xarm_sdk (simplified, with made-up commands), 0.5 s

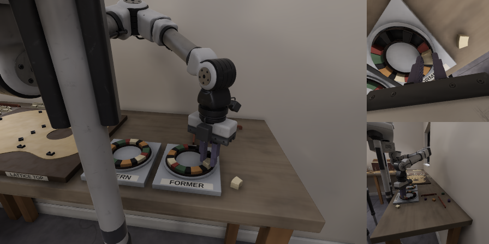R 241 -385 912, 0 0 -100, -71 -70 1, 20. Base. Camera -157 -253 1220, 89 -14 -44, -14 -99 2
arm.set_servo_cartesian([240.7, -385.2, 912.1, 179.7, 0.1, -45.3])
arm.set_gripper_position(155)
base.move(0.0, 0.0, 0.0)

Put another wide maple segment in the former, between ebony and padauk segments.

arm.set_servo_cartesian([241.7, -384.4, 906.2, 179.7, 0.0, -45.3])
arm.set_gripper_position(1)
base.move(-0.1, 0.0, 0.0)
